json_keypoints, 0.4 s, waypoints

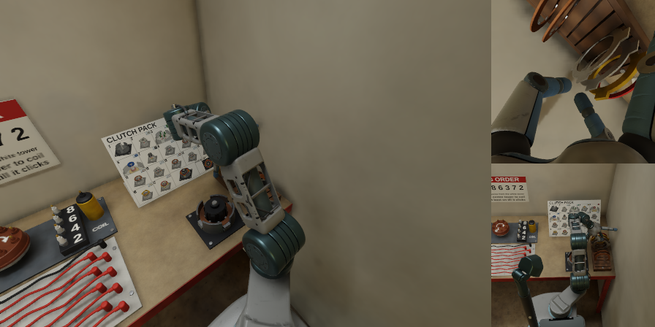R 544 -331 1044, -2 -58 -81, 100 -4 0, 13, tips 0 -16 158, 124 0 138, 0 16 157, -124 0 138. Base. Camera 3 106 1566, 57 -51 -64, -66 -75 0
{"arm": {"points": [546.8, -260.8, 1141.6, 527.5, -329.9, 1044.0, 560.2, -331.4, 1044.0], "thumb": [0.0, -16.1, 157.5], "index": [124.0, 0.0, 138.2], "middle": [0.0, 15.7, 157.4], "ring": [-124.3, 0.0, 137.7]}, "base": [0.0, 0.0, 0.000]}

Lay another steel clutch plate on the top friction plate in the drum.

{"arm": {"points": [552.5, -257.8, 1108.2, 530.8, -327.8, 1011.8, 563.6, -329.0, 1010.9], "thumb": [0.0, -16.3, 157.6], "index": [124.3, 0.0, 137.9], "middle": [0.0, 15.4, 157.4]}}
